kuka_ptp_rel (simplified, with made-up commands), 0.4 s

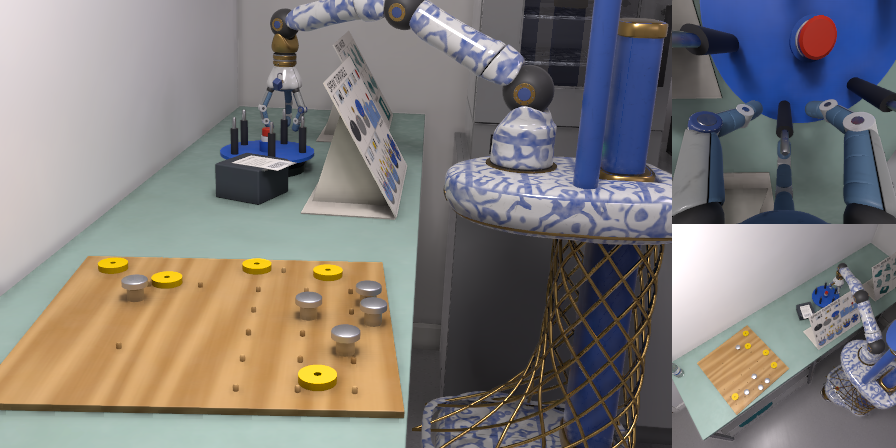R joints 14 55 -10 51 9 74 8, 646 -193 100, 0 1 -100, 86 -51 0, 56, tips 0 -36 147, 31 18 146, -31 18 147. Torso joints 583. Base. Camera 256 1872 530, 11 -94 -32, -99 -13 2

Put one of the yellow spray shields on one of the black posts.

PTP_REL {A1 0.20, A2 -1.25, A3 -0.09, A4 -2.97, A5 -0.21, A6 4.17, A7 0.25}
GRIP(56.5)
